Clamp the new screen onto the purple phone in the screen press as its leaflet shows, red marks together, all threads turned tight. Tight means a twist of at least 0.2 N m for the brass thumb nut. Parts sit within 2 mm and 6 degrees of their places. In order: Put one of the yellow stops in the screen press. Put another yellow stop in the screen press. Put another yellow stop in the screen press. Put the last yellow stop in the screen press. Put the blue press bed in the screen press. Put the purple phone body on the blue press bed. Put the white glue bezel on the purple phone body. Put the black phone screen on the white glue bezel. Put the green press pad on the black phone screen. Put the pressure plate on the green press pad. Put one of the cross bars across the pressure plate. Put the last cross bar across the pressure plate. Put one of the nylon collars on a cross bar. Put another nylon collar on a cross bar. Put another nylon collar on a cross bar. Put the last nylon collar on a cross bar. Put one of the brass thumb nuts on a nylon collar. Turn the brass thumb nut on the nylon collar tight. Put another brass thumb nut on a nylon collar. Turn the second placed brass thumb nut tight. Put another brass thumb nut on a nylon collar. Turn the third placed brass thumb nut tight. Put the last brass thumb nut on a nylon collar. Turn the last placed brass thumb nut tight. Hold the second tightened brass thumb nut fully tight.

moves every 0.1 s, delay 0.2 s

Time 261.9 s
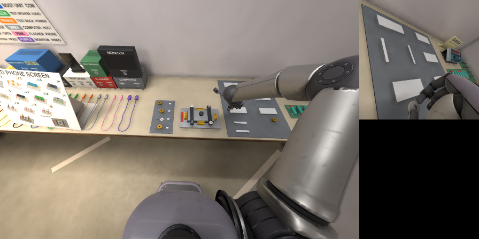C558 R569630349500600500586500551006t514525591i515550592m506538554r492535549e567533286 E502558

R439502516500488500500
R451508512500490500500
R467510508
R482508504500496501500
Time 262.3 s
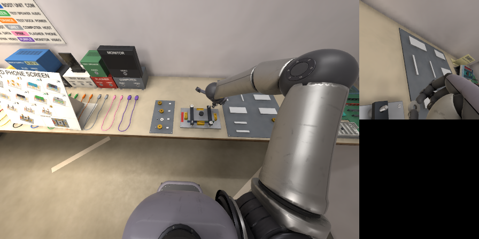C558 R549630354501600500577500563006t514525591i515550592m506538554r492535549e557533291 E502558

hold
hold
hold
hold
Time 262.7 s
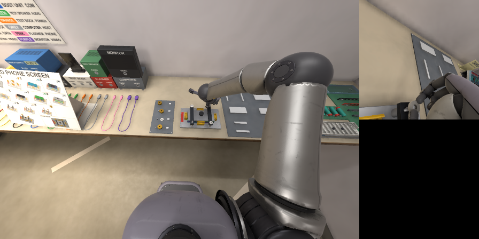C558 R543633356500600499574500567006t514525591i515550592m506538554r492535549e552536293 E502558

hold
hold
R500499499
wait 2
R500500500
R500501500
R500504500
R500508500
R499510500
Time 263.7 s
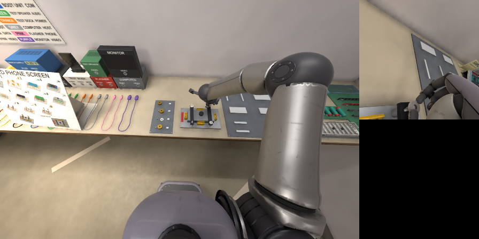C558 R543633356500600500574501567006t514525591i515550592m506538554r492535549e553536293 E502558

R499511500
hold
R499504499
hold
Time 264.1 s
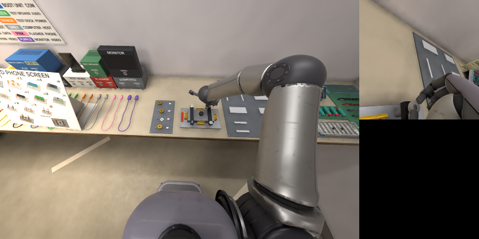C558 R543636356500600499574501567006t514525591i515550592m506538554r492535549e552538295 E502558

hold
Rt501503499i501496498r500501499
Rt500501500i500499499r500501500
Rt500499500i500501500r500499500
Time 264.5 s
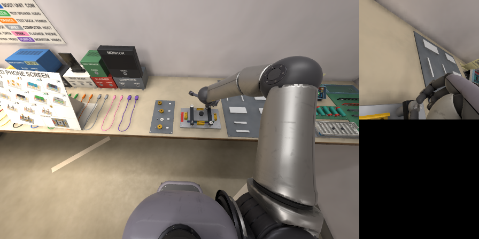C558 R543637356500600500574500567006t514525590i515550592m506538554r492535549e552539295 E502558

Rt500497500i500502500r500499501
Rt500496501i500504500
Rt499495500i499505500
Ri499506500m500499504r500500503
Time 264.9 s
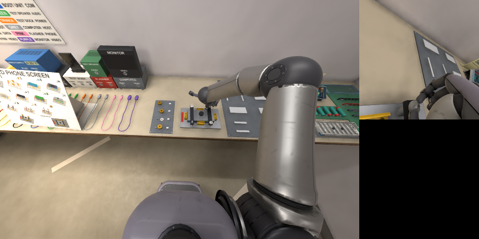C558 R543637356500600499574501567008t514524590i515551592m506538554r492535549e552539295 E502558

Rt500499500m500499506r500499504
Rm500499506r500499505
Ri500501500m500500504
Rm500500503r500500502
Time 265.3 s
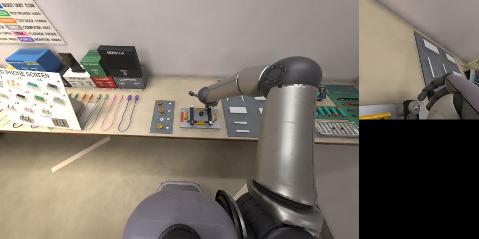C558 R543637356500600500574501567015t514520590i514558592m506537557r492534552e552539295 E502558

hold
hold
R495488498t500498500i500502500
R488479497501499499500
R470479493501496499500
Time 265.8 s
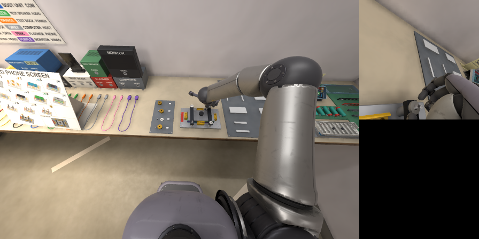C558 R543637356500600500574501567015t514520591i514558592m506536562r492534555e552539295 E502558

R453487489501494499500
R440495486500492500500
R435499485500492500500
R433501484500491500500
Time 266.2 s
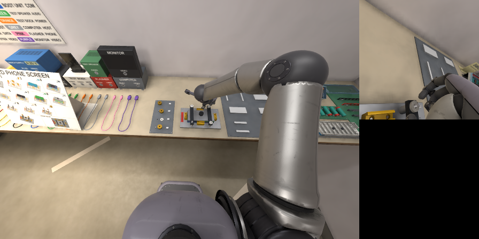C558 R536632355500600501572499569017t514518591i514560592m506537562r492534555e549535294 E502558

R433501484500491500500
R432502484500491500500
R432502484500492500500
R433503484499492500500
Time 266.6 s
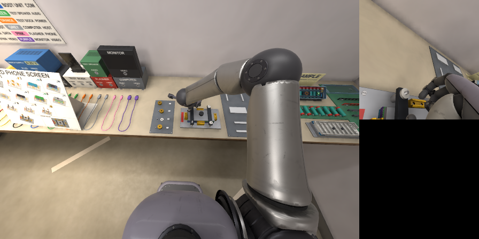C558 R515632351501600501565499576018t514518591i514560592m506537562r492534555e538535295 E502558

R434505484500492500500
R437510485500493501500e469522504
R441515486500495501500e477533509
R450518488e484538511
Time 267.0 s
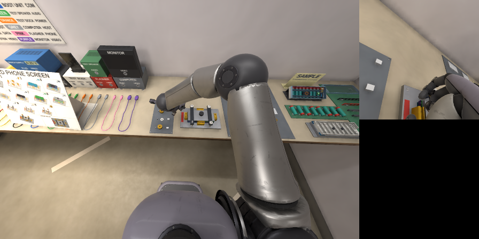C558 R494633346501600500558499581018t514518591i514560592m506537562r492534555e526538295 E502558

R460518491e487538510
R475513494
R487507496
hold
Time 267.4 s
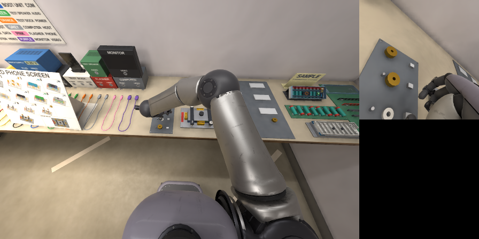C558 R477638342500600500555500584018t514518591i514560592m506537562r492534555e520549298 E502558

hold
hold
R500503499
R500508499e503509503
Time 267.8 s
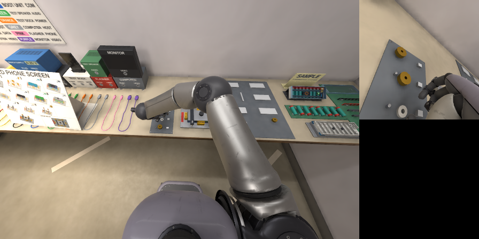C558 R474640342500600500555500584018t514518591i514560592m506537562r492534555e518552299 E502558

R500516499e504518505
R500521500e502524506
R500521500e501523505
R500517500t500505500i500496500e503519504
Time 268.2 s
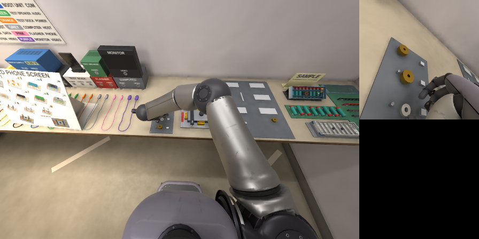C558 R474643342500600500555500584018t514518591i514560592m506537562r492534555e519554300 E502558

R500511499i500495500e502511502
R500505499500499500500i500495500
Ri500495500
Rt500502500i500495500
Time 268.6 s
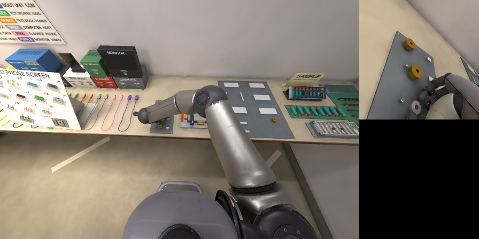C558 R474648342500600500555500584012t514522591i514557592m506537562r492534555e519561301 E502558

R500501499500500500500i500495500
Rt500503500i500495501
Rt500501500i500499500
Rt500501499i500499499m500500499
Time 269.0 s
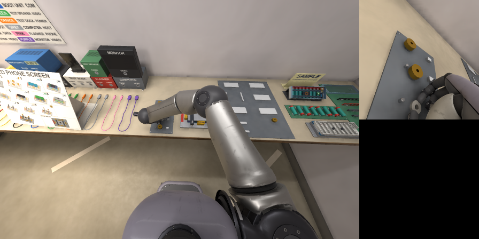C558 R474648342500600500554500584007t514524591i515551591m506537562r492534555e519561301 E502558

Rt501503498i501498498m500500497r500500498
hold
Rt501504499i501496499m500500497r500500497
Rt500503499i500496499m500500497
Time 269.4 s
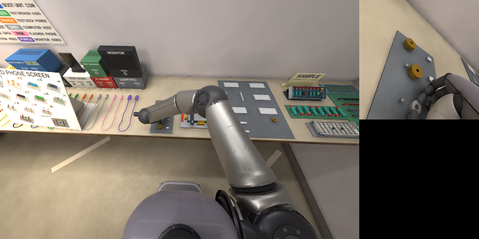C558 R474649342500600500554500584006t514525590i515551591m506537560r492534554e520561301 E502558

R500498500
R500495500m500500497r500500498
R500489500
R500483499
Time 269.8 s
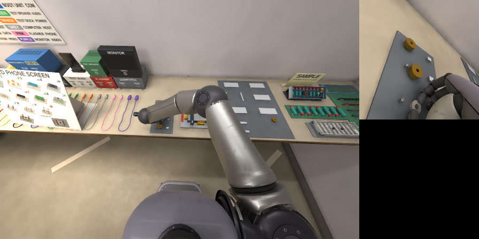C558 R474648342500600500554500584006t514525590i515550591m506537557r492534552e520561301 E502558

R503474498m500501498r500501498
R510463496
R524458493
R542463489
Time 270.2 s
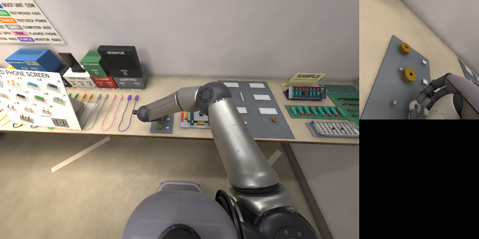C558 R474643341500600500554500584006t514525590i515550591m506537554r492534549e521558301 E502558

R557473486
R567483483
R571489482
R573494481
